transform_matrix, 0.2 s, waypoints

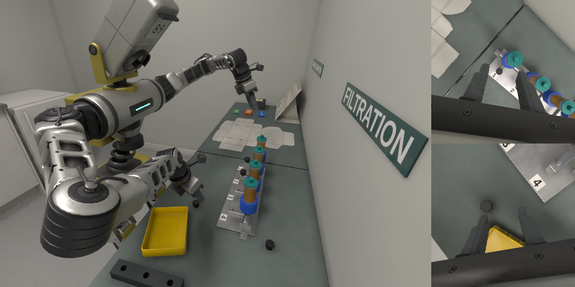R 303 -34 102, 19 40 -90, 91 -42 0, 43. L 425 333 333, 36 21 -91, 50 -86 0, 41. Base. Camera 534 -532 594, -27 84 -46, 95 31 1
right matrix: 0.376 0.908 0.186 0.303 0.815 -0.420 0.399 -0.034 0.440 0.002 -0.898 0.102; gripper: 0.043
left matrix: 0.786 0.503 0.360 0.425 0.458 -0.865 0.208 0.333 0.416 0.001 -0.910 0.333; gripper: 0.041
base: 0.000 0.000 0.000

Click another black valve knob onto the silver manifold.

right matrix: 0.245 0.959 0.142 0.285 0.838 -0.284 0.466 -0.005 0.487 0.005 -0.873 0.078
left matrix: 0.785 0.503 0.361 0.426 0.457 -0.864 0.210 0.334 0.418 0.000 -0.909 0.330
